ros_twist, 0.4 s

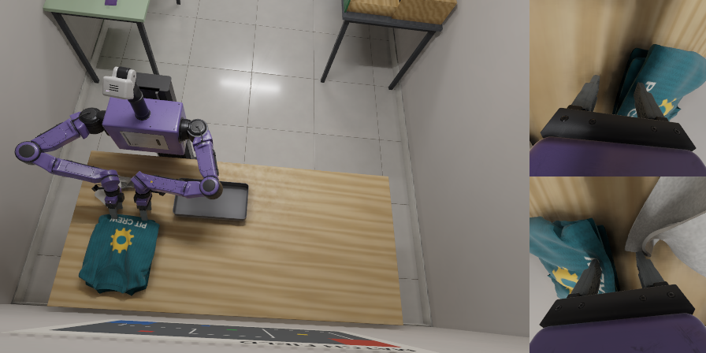R 430 -136 839, 52 1 -85, -85 -2 -52, 63. L 427 14 850, 50 1 -87, 87 2 50, 62. Base. Camera 831 483 2479, -38 7 -92, -6 99 10

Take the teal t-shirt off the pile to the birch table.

right_twist: {linear: {x: 0.000, y: 0.000, z: 0.000}, angular: {x: 0.00, y: 0.00, z: 0.00}}
right_gripper: {position: 0.062}
left_twist: {linear: {x: 0.052, y: 0.002, z: 0.034}, angular: {x: -0.01, y: 0.17, z: 0.00}}
left_gripper: {position: 0.062}
cmd_vel: {linear: {x: 0.000, y: 0.000}, angular: {z: 0.000}}
